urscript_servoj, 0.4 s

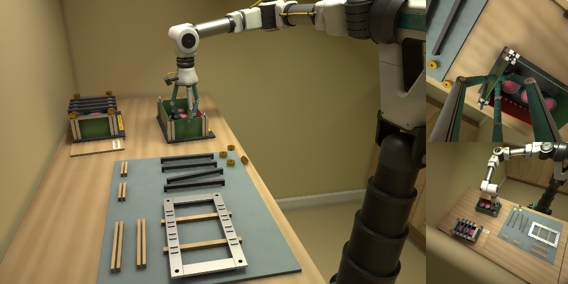R joints 71 79 -80 88 -93 81 -84, 464 -496 69, 0 1 -100, 3 -100 -1, 3, tips 0 -8 199, 6 5 199, -6 5 199. Torso joints 424. Base. Camera 683 558 521, -26 -86 -44, -96 28 1
servoj([1.2330, 1.3868, -1.3907, 1.5315, -1.6288, 1.4058, -1.4594])
rq_move(251)
set_thumb([0.000, -0.008, 0.199])
set_index([0.006, 0.005, 0.199])
set_middle([-0.006, 0.005, 0.199])
set_torso([0.424])
set_base([0.000, 0.000, 0.0000])

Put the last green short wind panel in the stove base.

servoj([1.2319, 1.3878, -1.3913, 1.5337, -1.6288, 1.4045, -1.4581])
rq_move(236)
set_thumb([0.000, -0.013, 0.199])
set_index([0.010, 0.007, 0.199])
set_middle([-0.010, 0.007, 0.199])
